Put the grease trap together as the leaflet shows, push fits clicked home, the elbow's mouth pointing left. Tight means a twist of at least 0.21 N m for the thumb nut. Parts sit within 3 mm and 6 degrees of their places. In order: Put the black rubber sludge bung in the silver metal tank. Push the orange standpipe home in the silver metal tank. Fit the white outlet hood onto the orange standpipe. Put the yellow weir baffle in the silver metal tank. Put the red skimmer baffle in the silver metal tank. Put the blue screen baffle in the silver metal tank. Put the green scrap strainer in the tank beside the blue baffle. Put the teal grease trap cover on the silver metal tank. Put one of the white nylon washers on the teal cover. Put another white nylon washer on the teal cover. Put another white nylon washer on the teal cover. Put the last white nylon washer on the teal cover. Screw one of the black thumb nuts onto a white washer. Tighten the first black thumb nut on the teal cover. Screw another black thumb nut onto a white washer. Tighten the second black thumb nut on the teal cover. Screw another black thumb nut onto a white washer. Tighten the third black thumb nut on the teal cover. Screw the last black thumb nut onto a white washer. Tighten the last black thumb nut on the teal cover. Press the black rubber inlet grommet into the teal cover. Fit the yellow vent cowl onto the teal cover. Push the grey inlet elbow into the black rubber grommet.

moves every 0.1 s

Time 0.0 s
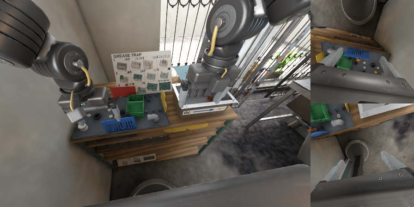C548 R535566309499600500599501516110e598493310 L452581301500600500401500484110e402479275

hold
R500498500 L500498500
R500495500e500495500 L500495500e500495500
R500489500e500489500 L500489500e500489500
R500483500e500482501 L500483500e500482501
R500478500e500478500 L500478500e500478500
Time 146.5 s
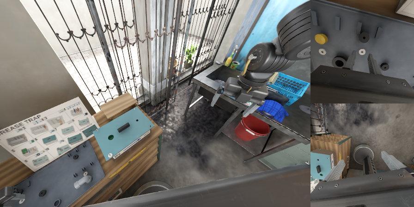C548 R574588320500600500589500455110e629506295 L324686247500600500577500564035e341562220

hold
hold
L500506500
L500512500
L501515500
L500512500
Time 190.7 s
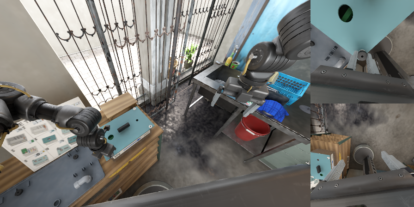C548 R574587320500600500589500455110e629506295 L437655294500600500590500457026e383560304

L500502500500562500500
L500502500500562500500e501502500
L500502500500563500500
L500502500500563500500
L500502500500562500500e499501500
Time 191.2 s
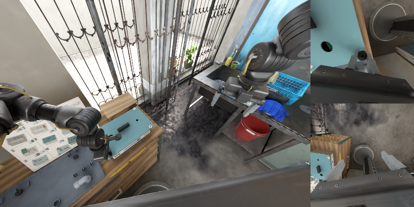C548 R574587320500600500589500455110e629506295 L437655294500600500510500401026e383561304

L500502500500563500500
L500502500500563500500
L500502500500563500500e500499501
L500502500500562500500
L500502500500562500500
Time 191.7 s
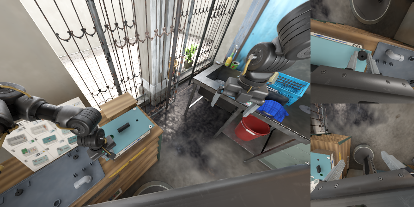C548 R574588320500600500589500455110e629506295 L437655295500600500420500439026e383561304

L500502500500559500500
L500502500500540500500
L500502500500519500500
hold
hold
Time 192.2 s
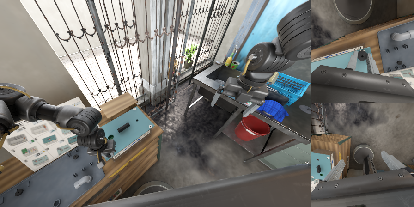C548 R574588320500600500589500455110e629506295 L437655295500600500402500481026e383561304

hold
L500500500
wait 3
L500501500500497500510
L500502500500491500500
L500502500500473500500
L499501500500454500500
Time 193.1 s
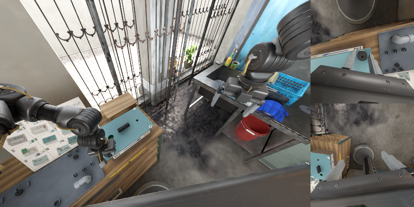C548 R574588320500600500589500455110e629506295 L437656294500600500406500467036e383562304

L499500500500442500500
L500500500500439500500e499499500
L500500500500439500500
L500500500501439500500
L500500499500439500500e501500500
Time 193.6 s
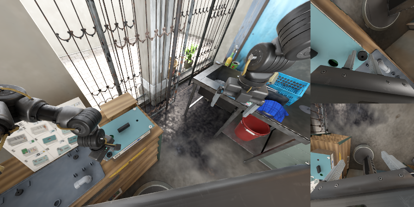C548 R574588320500600500589500455110e629506295 L437656295500600500476500403036e383562304

L501500499500440500500
L500499500500440500500
L500500500500439500500e500497501
L500500500500440500500
L500500500500439500500
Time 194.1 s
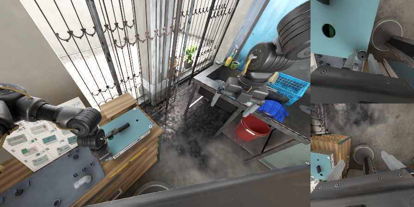C548 R574588320500600500589500455110e629506295 L437656295500600500569500427036e383561304

L500500500500439500500
L500500500500439500500
L500500500500440500500
L500500500500440500500e501498501
L500500500500440500500
